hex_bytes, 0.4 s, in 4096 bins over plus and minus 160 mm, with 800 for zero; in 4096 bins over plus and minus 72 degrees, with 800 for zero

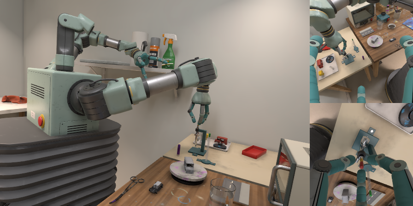R 241 210 986, 0 100 0, 86 0 -51, 26, tips 0 -21 146, 18 10 146, -18 10 147. L -14 -22 1042, 59 49 -64, -58 -29 -76, 142, tips 0 82 147, 71 -41 147, -71 -41 147. Base. Camera 370, 1 14 99, 100 -9 0

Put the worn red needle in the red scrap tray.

7F580A7FA800800800E5E8008568097B37D38088537CD800800800800800800800000800800800800800800800800800800800800
